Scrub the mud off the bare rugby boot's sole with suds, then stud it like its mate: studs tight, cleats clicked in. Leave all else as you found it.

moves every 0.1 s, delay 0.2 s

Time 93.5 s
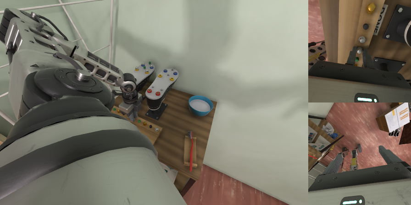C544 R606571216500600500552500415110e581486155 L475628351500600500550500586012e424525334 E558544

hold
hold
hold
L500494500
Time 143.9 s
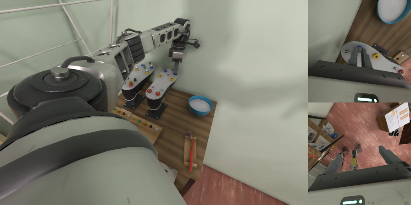C544 R606571216500600500552500415110e581486155 L531592404500600500479500402012e481541351 E558544

hold
L500500500500519500500
L500500500500538500500
L500500500500544500500
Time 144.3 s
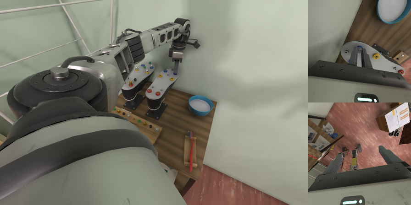C544 R606571216500600500552500415110e581486155 L531592404500600500460500408012e481541351 E558544

L500500500500544500500
L500500500500545500500
L500500500500542500500
L500500500500527500500
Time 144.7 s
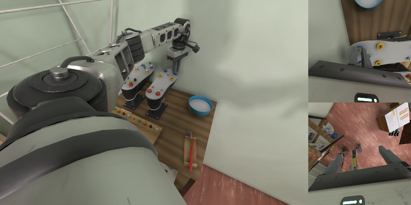C544 R606571216500600500552500415110e581486155 L531593404500600500416500446012e481541351 E558544

L500500500500512500510
L500500500500504500508
hold
hold
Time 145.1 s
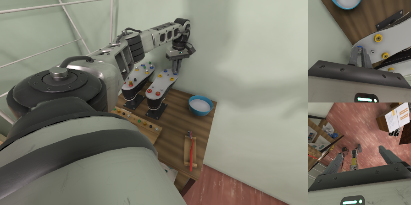C544 R606571216500600500552500415110e581486155 L531592404500600500405500469020e481540351 E558544

hold
hold
L500500500500481500500
L500500500500461500500
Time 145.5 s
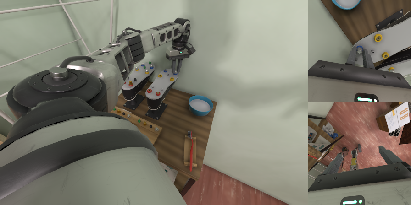C544 R606571216500600500552500415110e581486155 L531592404500600500405500469020e481540351 E558544

L500500500500454500500
L500500500500454500500
L500500500500455500500
L500500500500458500500
